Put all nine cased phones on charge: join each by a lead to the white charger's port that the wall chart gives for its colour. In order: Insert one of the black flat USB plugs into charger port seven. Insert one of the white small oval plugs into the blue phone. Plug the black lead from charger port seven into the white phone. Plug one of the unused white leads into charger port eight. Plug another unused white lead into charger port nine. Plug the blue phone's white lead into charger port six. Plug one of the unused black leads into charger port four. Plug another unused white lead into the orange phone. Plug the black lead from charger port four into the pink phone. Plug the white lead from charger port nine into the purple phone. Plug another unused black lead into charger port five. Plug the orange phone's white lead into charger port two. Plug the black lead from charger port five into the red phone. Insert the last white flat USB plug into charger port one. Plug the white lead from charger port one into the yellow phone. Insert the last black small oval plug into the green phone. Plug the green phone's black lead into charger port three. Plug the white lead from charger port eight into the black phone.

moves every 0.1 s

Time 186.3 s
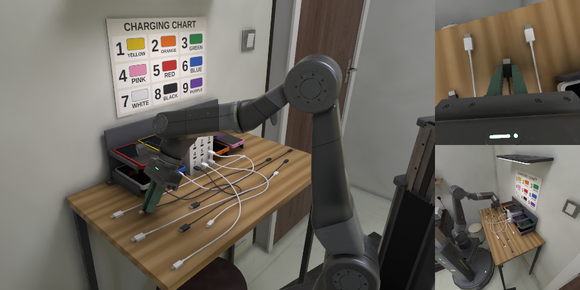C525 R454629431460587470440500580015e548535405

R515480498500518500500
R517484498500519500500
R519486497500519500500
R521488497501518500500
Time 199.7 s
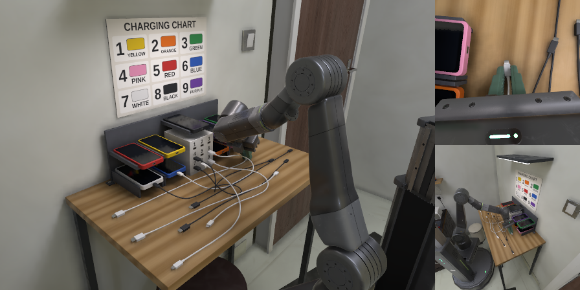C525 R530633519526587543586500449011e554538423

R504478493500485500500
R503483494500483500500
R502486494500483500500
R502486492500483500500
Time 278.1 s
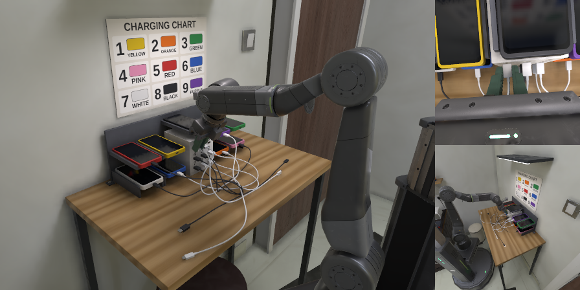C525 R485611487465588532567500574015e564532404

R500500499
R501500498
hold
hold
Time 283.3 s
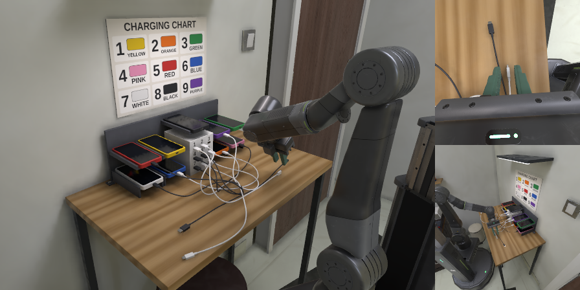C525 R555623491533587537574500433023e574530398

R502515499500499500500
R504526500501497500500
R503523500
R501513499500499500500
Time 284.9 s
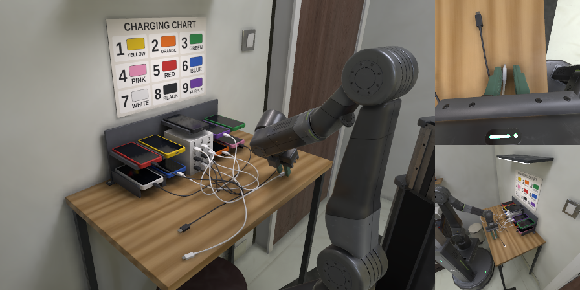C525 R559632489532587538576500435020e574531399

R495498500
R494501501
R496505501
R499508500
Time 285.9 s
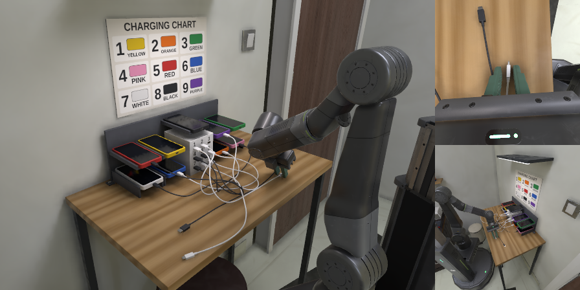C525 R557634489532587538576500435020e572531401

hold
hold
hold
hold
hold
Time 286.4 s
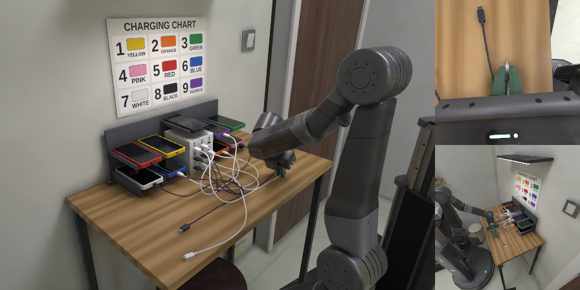C525 R557634489532587538576500435005e572531401

R506498503
R512496506
R514498507
R513501506
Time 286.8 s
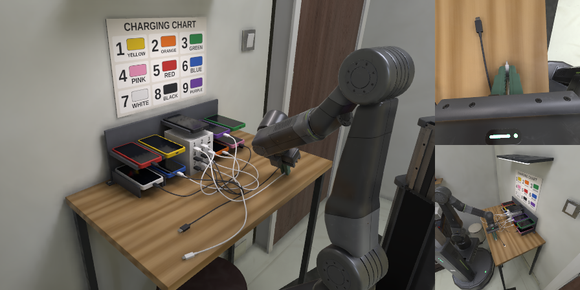C525 R561634492532587538576500435005e573531401

R508502503
hold
hold
hold
R500499500500500500515
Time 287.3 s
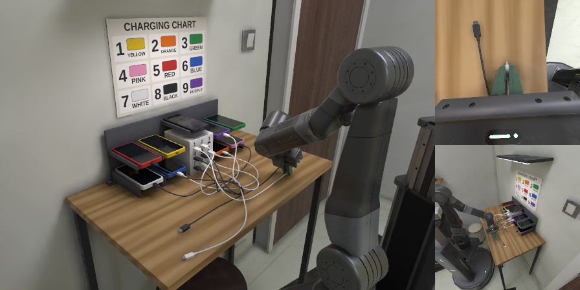C525 R563634493532587538576500435005e573531402

hold
R500500499
hold
hold
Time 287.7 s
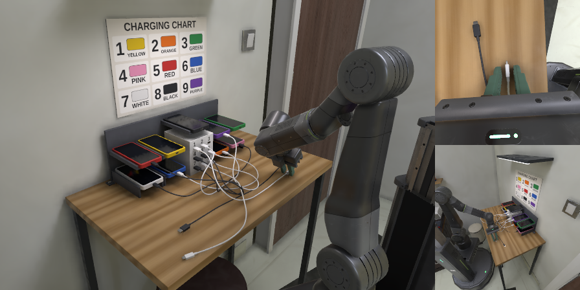C525 R563634493532587538576500435020e573531402

hold
R500498501
R500495504
R500495505
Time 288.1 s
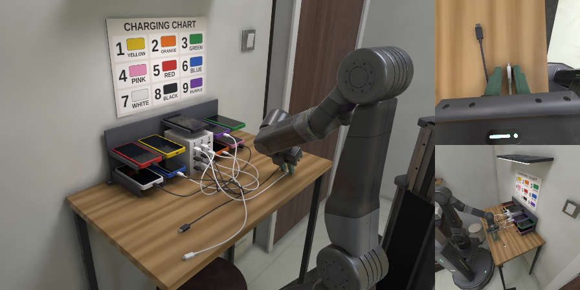C525 R563633494532587538576500435020e573531402

R499498503
R498498501
R497496501
R496496502
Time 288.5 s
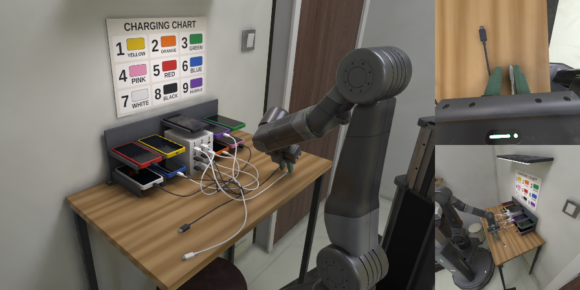C525 R562632495532587538576500435020e573531402

R496498502
R496500502
R496502502
R497503501
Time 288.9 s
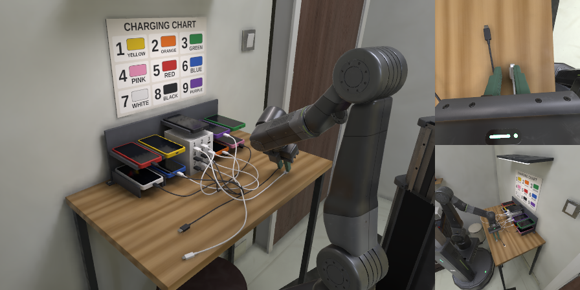C525 R560632496532587538576500435020e572531404

hold
R500499498
R500497497
R500497496
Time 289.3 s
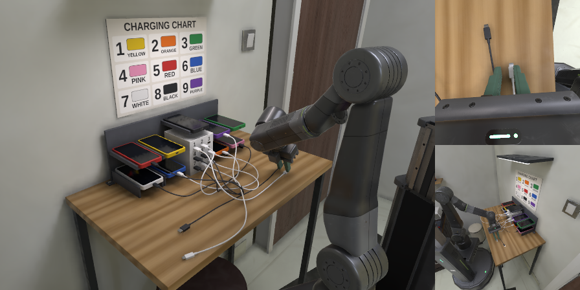C525 R560632496532587538576500435020e572531404

R502499494
R502503495
R501507497
R500507499
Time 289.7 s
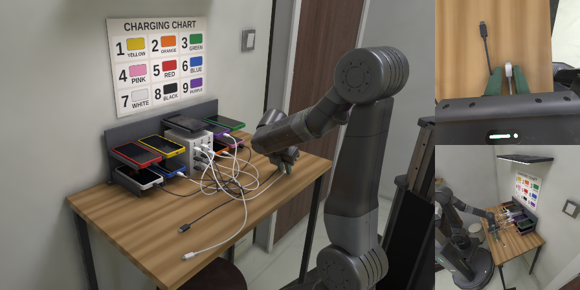C525 R561634494532587538576500435020e572531403

hold
R500500499
R500500499500500500480
hold
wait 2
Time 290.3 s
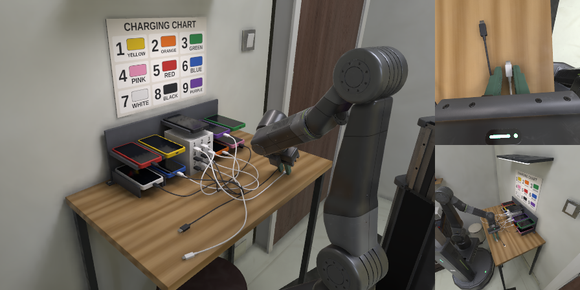C525 R561634494532587538576500435011e572531404

hold
hold
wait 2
R499482495500497500500
R497464490500494500500
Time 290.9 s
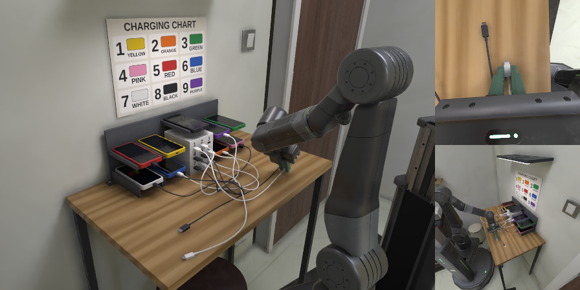C525 R560629493531587539578500438011e573531401

R492462488500489500500
R487471489500484500500
R483476490500481500500
R481478489500481500500
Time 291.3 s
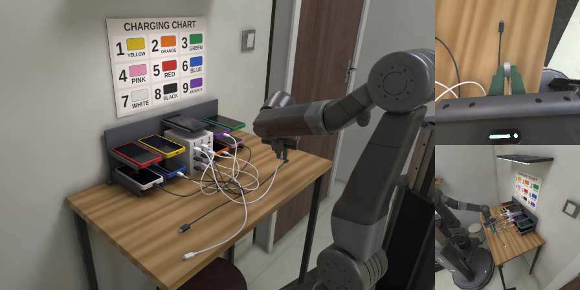C525 R555618489522587545589500455011e582530389

R479481488500482500500
R477483488500482500500
R476484487500481500500
R475486486500481500500
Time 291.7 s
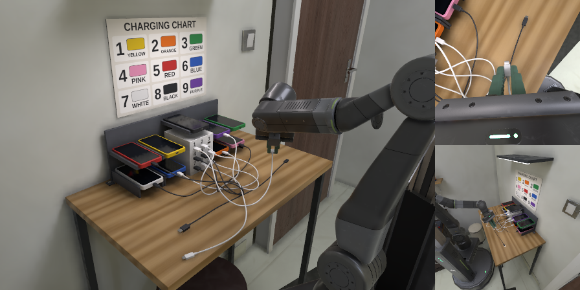C525 R544609483508586550599499486011e588531383

R475488485500482500500
R475490484500482500500
R474491483500481501500
R474492483499481501500
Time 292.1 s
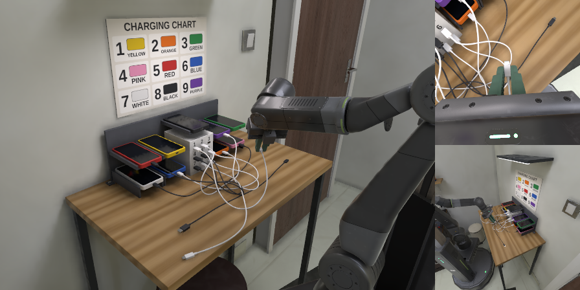C525 R533605476493586550599500514011e594532379

R474493483499481500500
R474495482500482500500
R474496482500482500500
R474497482500481500500
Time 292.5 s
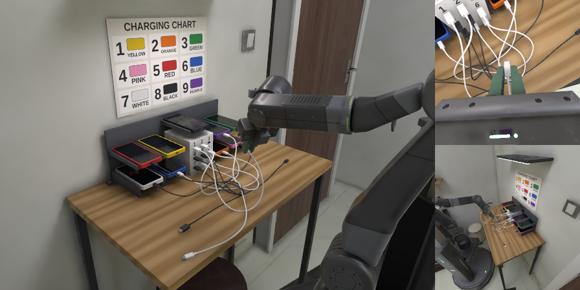C525 R522603468481587546591499540011e598533379

R474497482499481501500
R474497482499481501500
R473497482500481500500
R471498483500482500500
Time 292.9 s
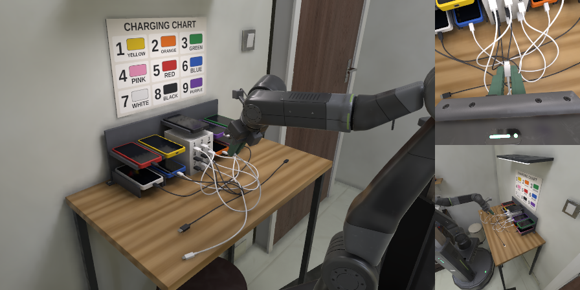C525 R510601461468587539576499565011e599533381

R466498485500486500500
R461498489500490500500
R455499500
R452501512
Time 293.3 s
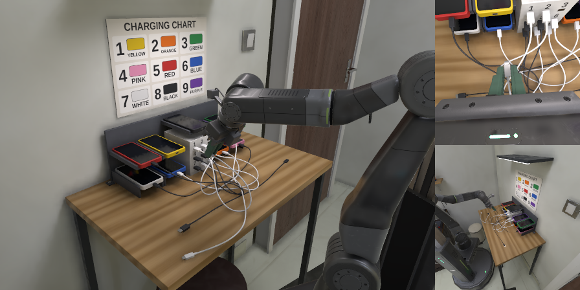C525 R493601458464587534568499573011e591531387

R454507521
R460513526500499501500
R468516525
R477515520
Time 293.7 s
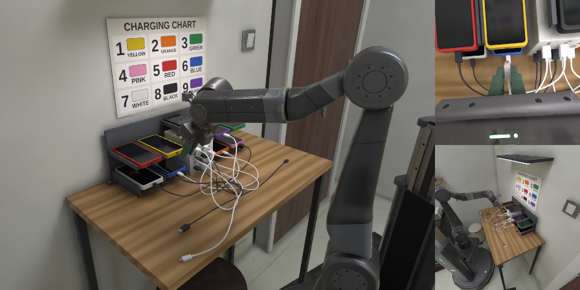C525 R476607469464587534567500574011e571531396

R489509511
R497503503
hold
R501499499
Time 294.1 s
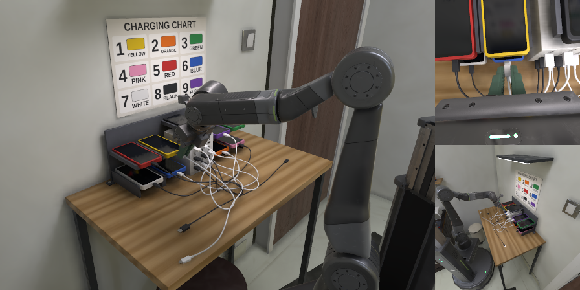C525 R474608471463587534567500574011e567531398

hold
hold
hold
R502499499
hold
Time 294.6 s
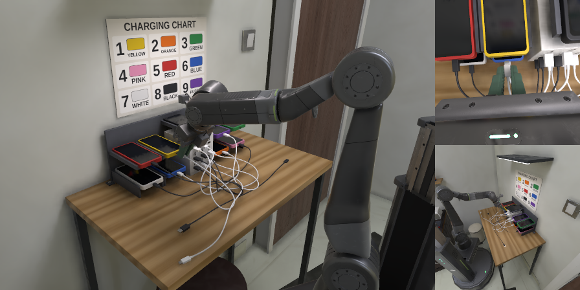C525 R474608471463587534567500574011e567531398

hold
hold
hold
R497500502
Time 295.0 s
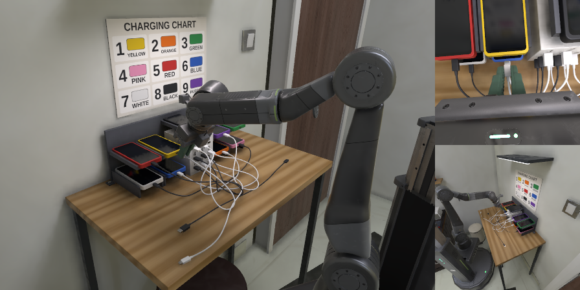C525 R474608471463587534567500574011e567531398

R494501505
R494501506
R495499505
R495500505
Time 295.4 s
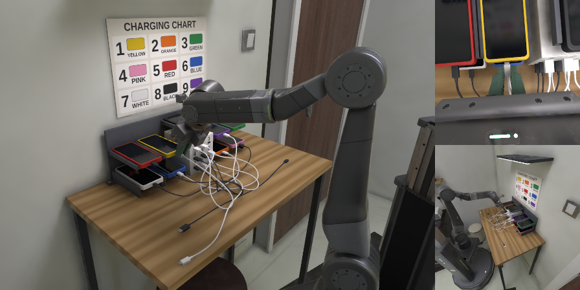C525 R472609473464587533567500574011e564532400

R494500505
R492500507
R492500508
R492500507
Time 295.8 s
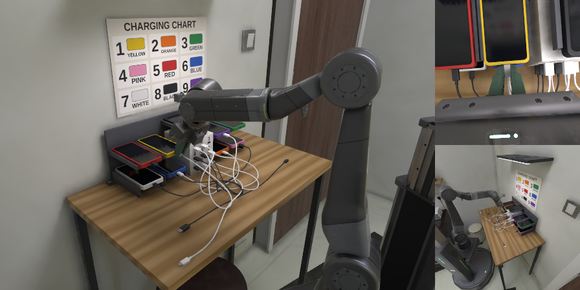C525 R471608474465588532567500574011e562532401

hold
hold
hold
R497500502
R501500499
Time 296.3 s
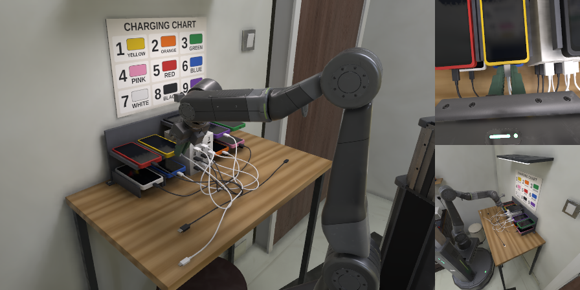C525 R471609474464587533567500574011e562532401

R501500499
hold
hold
R501499499500500500510
R501499499500500500508
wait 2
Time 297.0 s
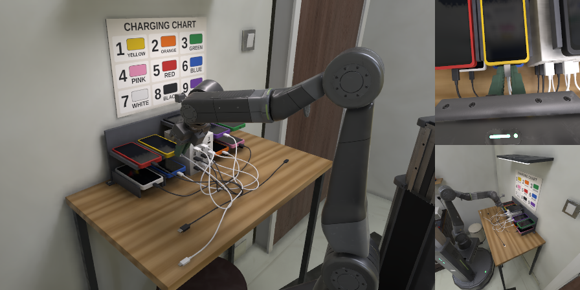C525 R471609474463587534567500574011e563532400

hold
hold
R508492499500503500500
R521479499500507500500
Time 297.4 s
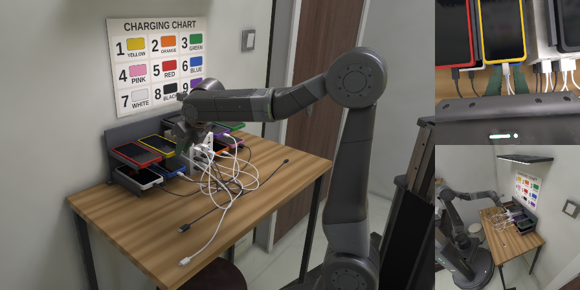C525 R474606474464587535570500572019e565531400

R532474502500512500500
R538480508500516500500
R539489515500518500500
R540494519500518500500
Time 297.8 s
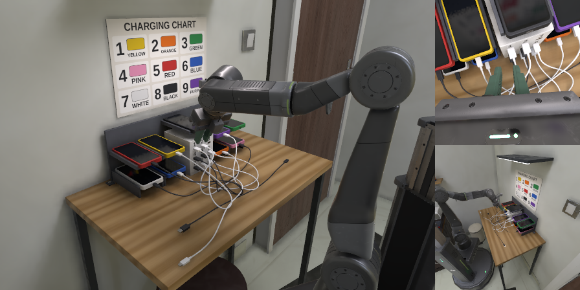C525 R490599478473587542585500553019e574530395

R539497520500518499500
R539499521501519499500
R539502521501519500500
R539503521500519500500
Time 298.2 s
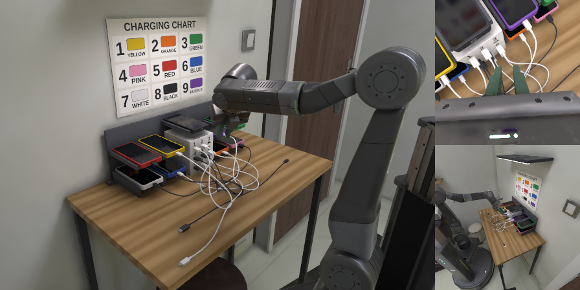C525 R507599488486587548596500528019e577530394

R539504520500519499500
R539506519500519499500
R539508518501518500500
R539509518501518500500
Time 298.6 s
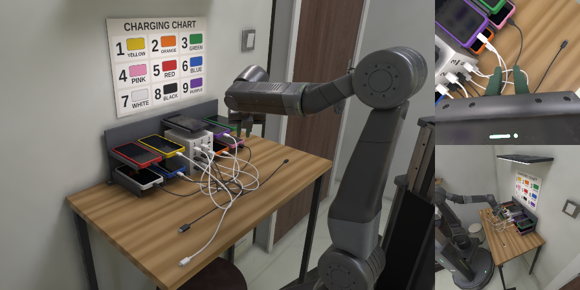C525 R524602497500587550600500500019e577530395

R539510517500519500500
R539511516500519499500
R539513515500519499500
R538514515500518499500
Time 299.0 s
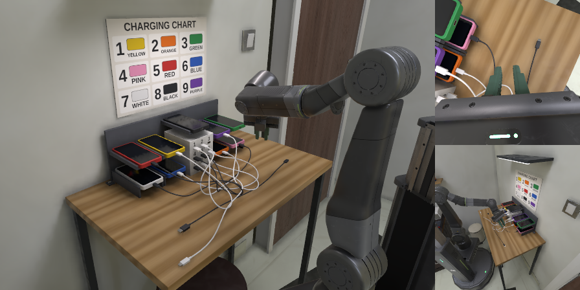C525 R541607504514587548596500472019e575530398

R538515514501518500500
R538516514501519500500
R536518514500519499500
R534520514500518499500
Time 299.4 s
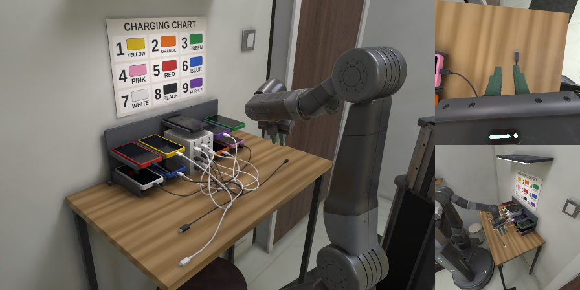C525 R557615511527587542584500446019e572531405

R530522513501516500500
R524523511501511500500
R515518507500506499500
R506508502
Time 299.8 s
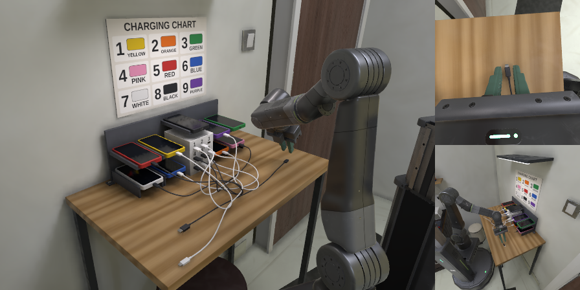C525 R566624515533587537576499435019e569533414

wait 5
R499499499
hold
hold
hold
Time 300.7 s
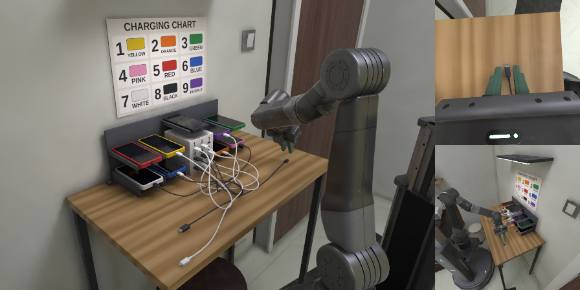C525 R566624515533586538576499435019e569533414

R499516499500495500500
R498531499500491500500
R498527499
R499515498500498501500
